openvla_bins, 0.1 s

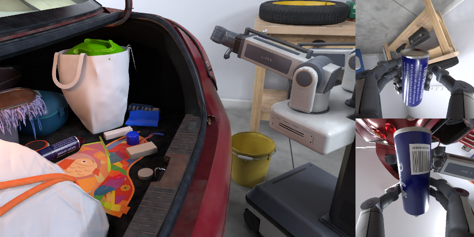R 393 -376 1495, -70 -15 -70, 46 66 -60, 49, tips 0 -32 145, 12 34 147, -12 33 146. L 348 -336 1502, 68 12 72, -50 -65 58, 72, tips 0 45 145, 12 -44 147, -12 -45 147. Camera 1193, -2 -90 -43

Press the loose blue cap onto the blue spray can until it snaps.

128 128 128 128 128 128 68 128 128 128 128 128 128 128 128 128 118 128 119 128 126 129 163 128 128 128 128 128 128 128 128 128
